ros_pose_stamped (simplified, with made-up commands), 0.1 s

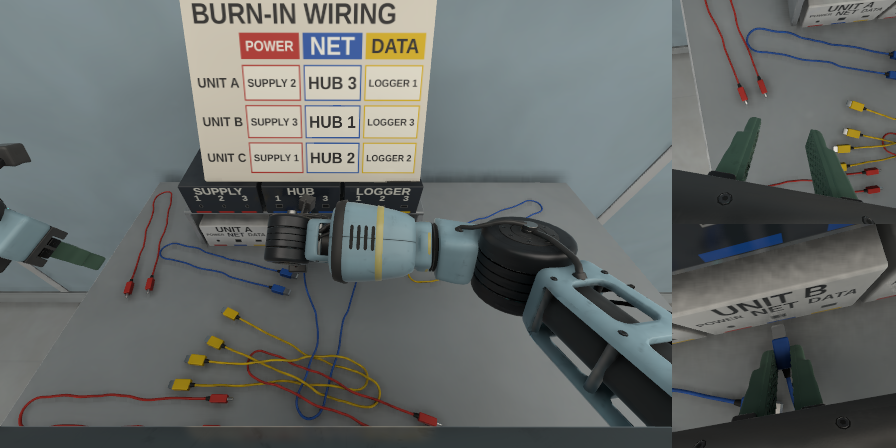R 538 72 32, 50 0 -86, 1 -100 0, 14. L 409 383 204, 30 -11 -95, -35 -94 0, 44. Base. Head 0 48. Camera 164 0 547, 67 0 -74, 0 -100 0
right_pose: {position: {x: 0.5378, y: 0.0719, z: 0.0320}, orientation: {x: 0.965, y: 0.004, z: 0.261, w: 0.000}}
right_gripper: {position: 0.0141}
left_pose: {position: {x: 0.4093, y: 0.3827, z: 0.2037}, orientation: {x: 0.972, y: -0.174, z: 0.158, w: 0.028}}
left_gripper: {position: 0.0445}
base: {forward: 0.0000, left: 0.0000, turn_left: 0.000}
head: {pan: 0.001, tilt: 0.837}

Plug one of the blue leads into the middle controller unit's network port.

right_pose: {position: {x: 0.5467, y: 0.0690, z: 0.0306}, orientation: {x: 0.965, y: 0.003, z: 0.261, w: 0.001}}
right_gripper: {position: 0.0004}
left_pose: {position: {x: 0.4093, y: 0.3828, z: 0.2036}, orientation: {x: 0.972, y: -0.174, z: 0.158, w: 0.028}}
